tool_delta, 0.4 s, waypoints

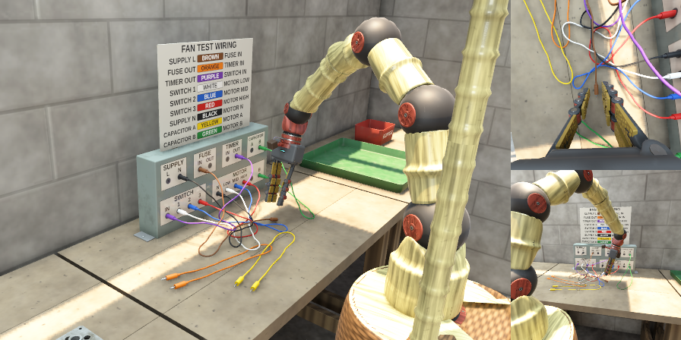R 91 596 1373, -19 96 -20, -73 0 69, 26. Base. Camera 681, 1 35 94, 100 -4 0

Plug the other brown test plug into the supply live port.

R498501557499499501500
